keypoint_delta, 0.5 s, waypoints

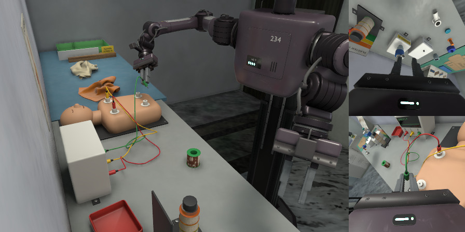R -129 442 1112, 3 60 -80, -85 43 29, 13. L 235 388 380, -25 87 -43, 86 0 -51, 27. Base. Camera 1448, 0 49 87, 100 -1 0

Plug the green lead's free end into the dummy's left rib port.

R467526591474492494490466478 L500500500 B500500500
